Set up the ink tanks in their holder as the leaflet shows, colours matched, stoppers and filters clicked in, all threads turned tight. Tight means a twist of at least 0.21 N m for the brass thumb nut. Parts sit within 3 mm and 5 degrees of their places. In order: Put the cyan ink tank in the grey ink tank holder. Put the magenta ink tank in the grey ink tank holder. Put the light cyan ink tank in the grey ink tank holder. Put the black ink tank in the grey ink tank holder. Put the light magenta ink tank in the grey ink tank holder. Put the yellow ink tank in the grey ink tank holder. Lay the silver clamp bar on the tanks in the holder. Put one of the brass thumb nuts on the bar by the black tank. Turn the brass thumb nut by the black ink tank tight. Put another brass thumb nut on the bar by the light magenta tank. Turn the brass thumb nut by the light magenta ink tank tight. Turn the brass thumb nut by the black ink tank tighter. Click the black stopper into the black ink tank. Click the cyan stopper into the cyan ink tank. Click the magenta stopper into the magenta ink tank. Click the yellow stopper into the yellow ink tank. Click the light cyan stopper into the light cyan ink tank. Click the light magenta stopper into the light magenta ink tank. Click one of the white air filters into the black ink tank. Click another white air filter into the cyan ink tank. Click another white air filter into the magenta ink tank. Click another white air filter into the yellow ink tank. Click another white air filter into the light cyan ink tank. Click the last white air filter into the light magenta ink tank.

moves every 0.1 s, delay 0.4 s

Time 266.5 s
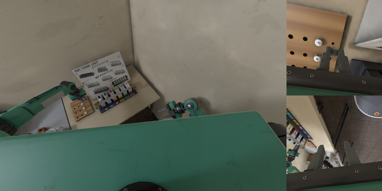C561 R534667299433574496550541424044e608645218 L372692341500600501582499558017e355600257 E494561

L559493510e517511526
L560497510e521515527
L561498509e525517527
L560498510e527516528
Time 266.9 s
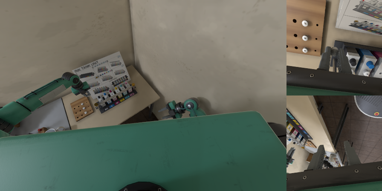C561 R534667299433574496550541424044e608645219 L392679345501600500582499558017e357600263 E494561

L555500509
L546504507
L529509504501500500500
L514513501
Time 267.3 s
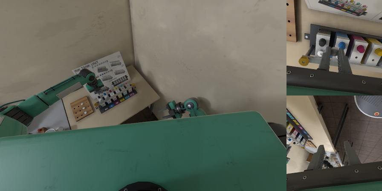C561 R534667299433574496550541424044e608645218 L418678350501600500582499558017e367606275 E494561

L504509499
hold
hold
hold
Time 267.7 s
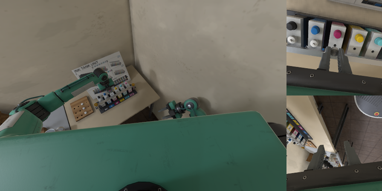C561 R534667299433574496550541424044e607645218 L432682352501600500582499558017e375611281 E494561

hold
hold
L499499499
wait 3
L500501498
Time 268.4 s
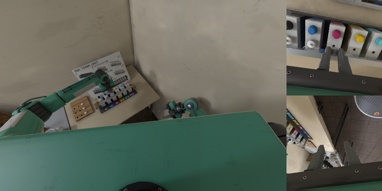C561 R534667299433574496550541424044e608645218 L432683352501600500582499558017e375612281 E494561

L500503498
L500504499
L501505499
L501505499
L500505499
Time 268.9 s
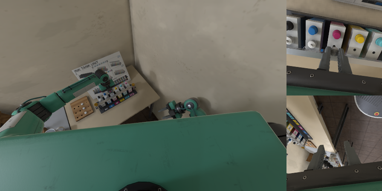C561 R534667299433574496550541424044e608645218 L432684352501600500582499558017e375612280 E494561

L500504499
L500504499
L501505499
L501505499
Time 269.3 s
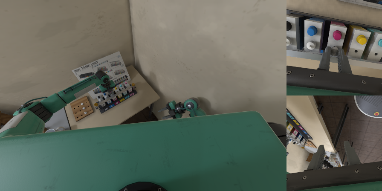C561 R534667299433574496550541424044e608645218 L432686352501600500582499558017e376613280 E494561

L500505499
L500508499
L500510499
L500499499
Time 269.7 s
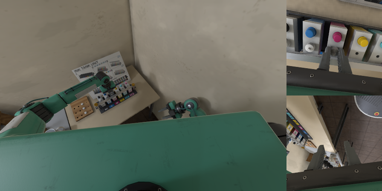C561 R534667299433574496550541424044e608645218 L432688352501600501582499558017e377614280 E494561

hold
hold
hold
hold
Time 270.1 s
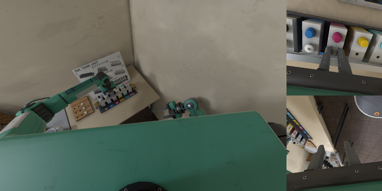C561 R534667300433574496550541424044e607645219 L432689353501600501582499558017e377614281 E494561

hold
L501498499
L501497499
hold
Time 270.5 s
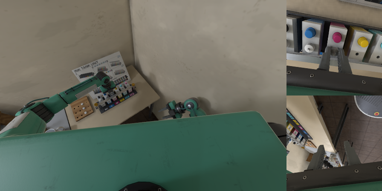C561 R534667299433574496550541424044e608645218 L432688352501600501582499558017e377614280 E494561

hold
L500499499
hold
hold
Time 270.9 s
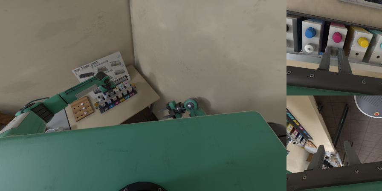C561 R534667299433574496550541424044e608645218 L432688352501600500582499558017e377614280 E494561

hold
L500498499500500500510
hold
L500498498
hold
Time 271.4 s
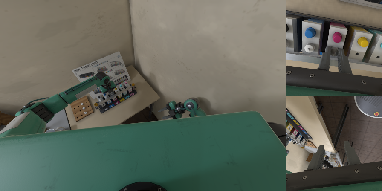C561 R534667299433574496550541424044e608645218 L432688352501600500582499558017e377614280 E494561

hold
hold
hold
hold
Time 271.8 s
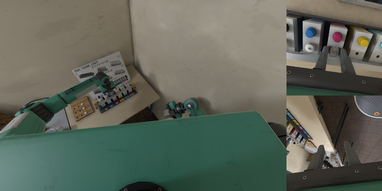C561 R534667299433574496550541424044e608645218 L432688352501600500582499558027e377614280 E494561

L501496499
L501487499
L496478497
L488474492
L476478484
L462490475
L452500468
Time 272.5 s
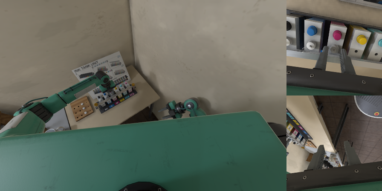C561 R534667299433574496550541424044e607645218 L431683351501600500582499558027e375612279 E494561

L448504465499500500500e467480461
L448505465e470477461
L448505466e473476460
L448506465
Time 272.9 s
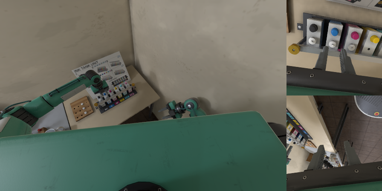C561 R534667299433574496550541424044e608645218 L416678341501600501582499558027e363606267 E494561

L448508465
L453516468
L463530475
L476537483
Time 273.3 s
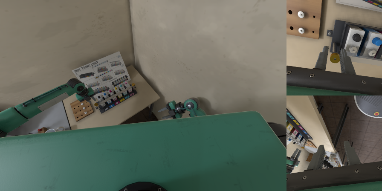C561 R534667299433574496550541424044e608645218 L396680328501600500582499557027e353598254 E494561

L488533491
L497521496500500500500
L501508499
L501501499
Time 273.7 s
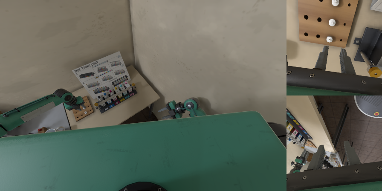C561 R534667300433574496550541424044e608645219 L377692316501600500582499557027e348592241 E494561

hold
hold
hold
hold
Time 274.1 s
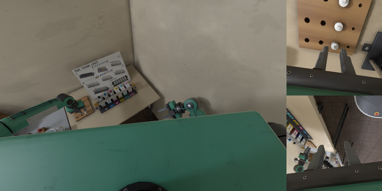C561 R534667299433574496550541424044e608645219 L375698314501600500582499557027e349595241 E494561

L502498500
hold
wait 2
L501505499
L501511499
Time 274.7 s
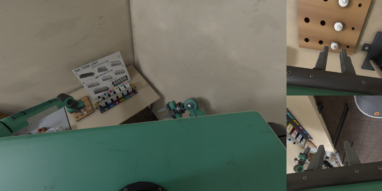C561 R534667299433574496550541424044e608645219 L376698315501600500582499557027e349595241 E494561

L502514499
L501512499
L501511499
L501509499
L501504499
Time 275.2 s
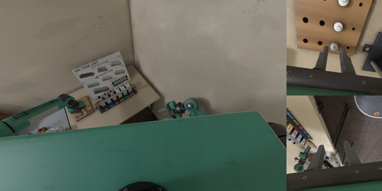C561 R534667299433574496550541424044e608645219 L376701315501600500582499557027e350597242 E494561

hold
hold
L501499499500500500474
hold
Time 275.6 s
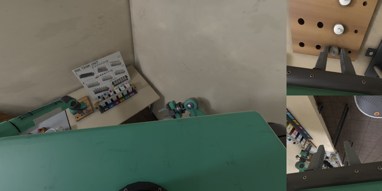C561 R534667299433574496550541424044e608645219 L376706315501600500582499557027e351600242 E494561

hold
hold
L501494500
L501485500
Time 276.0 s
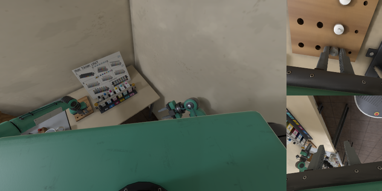C561 R534667299433574496550541424044e608645219 L376706315501600500582499557018e351600242 E494561

L503470501e492483498
L508454504
L518447511
L530453519500500500500
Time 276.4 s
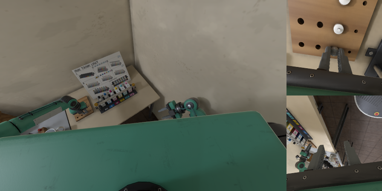C561 R534667299433574496550541424044e608645219 L376704315501600500582499557017e350598242 E494561

L541466526
L549480531
L553490534
L552496534e526524543
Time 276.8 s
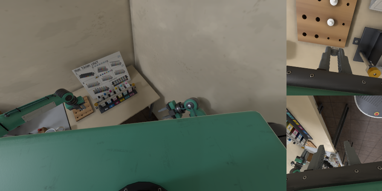C561 R534667300433574496550541424044e608645219 L383684320501600500582499557017e348591243 E494561

L553498534e530522545
L554498534501500501500e533521544
L554498533
L553498534
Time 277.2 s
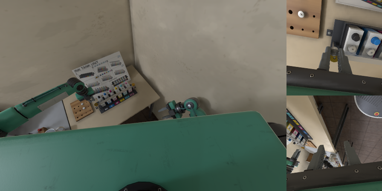C561 R534667299433574496550541424044e608645219 L405678334501600499582499558017e356601259 E494561

L550500532
L546501529
L533505520
L518512510
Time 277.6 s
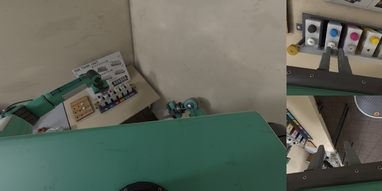C561 R534667299433574496550541424044e608645218 L428678350500600500582500558017e372610278 E494561

L507513503
hold
hold
hold
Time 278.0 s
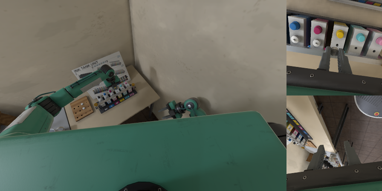C561 R534667299433574496550541424044e607645218 L442681360500600500582500558017e385614288 E494561

hold
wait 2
L499500498
hold
L499499499
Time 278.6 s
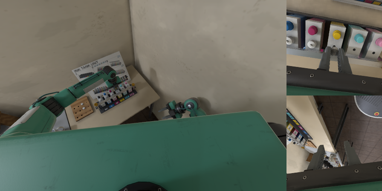C561 R534667299433574496550541424044e607645218 L443683360500600500582500558017e386615288 E494561

hold
hold
hold
L501501499
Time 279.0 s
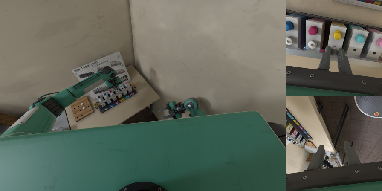C561 R534667299433574496550541424044e608645218 L442683360500600500582500558017e386615288 E494561

L501504499e501498502
L501505499
L501504499
L502505498
L501505499
L500505499
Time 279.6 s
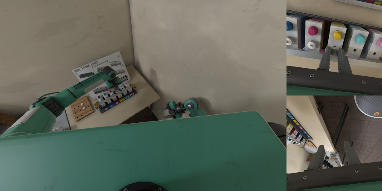C561 R534667299433574496550541424044e607645218 L443685360500600500582500558017e386614289 E494561

L499505499
L500505499
L500505499
L500507499
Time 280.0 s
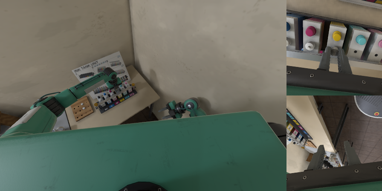C561 R534667299433574496550541424044e607645218 L443687360501600500582500558017e387616289 E494561

L500509499
L500499500
hold
hold
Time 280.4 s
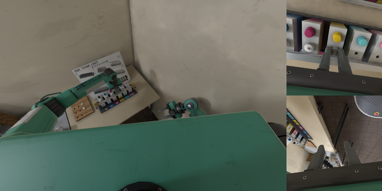C561 R534667299433574496550541424044e607645219 L443688360500600500582500558017e387616289 E494561

hold
hold
hold
L500498499
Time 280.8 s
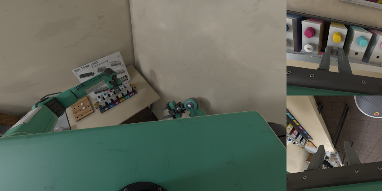C561 R534667299433574496550541424044e607645218 L443688360500600499582500558017e387616289 E494561

L500497499
hold
hold
L500499499
hold
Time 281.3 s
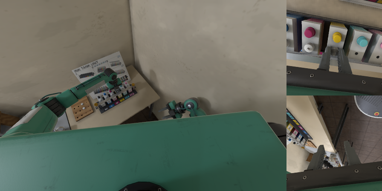C561 R534667299433574496550541424044e608645218 L443688360500600500582500558017e387616289 E494561

hold
hold
L500498499500500500510
hold
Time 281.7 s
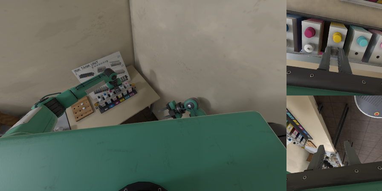C561 R534667299433574496550541424044e608645218 L443688360500600500582500558017e387616288 E494561

L500498499
hold
hold
hold
hold
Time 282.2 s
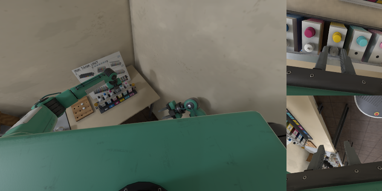C561 R534667299433574496550541424044e608645218 L443688360500600500582500558027e387616288 E494561

hold
L500496499
L500487499
L496478497
L486474493
L473477487
L458490480
L446501474e462488467
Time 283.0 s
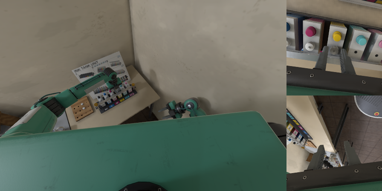C561 R534667299433574496550541424044e607645218 L443684360500600500582500558027e385614288 E494561

L442504472500500499500e462485464
L443504473e466484463
L443504473e470483464
L444504473
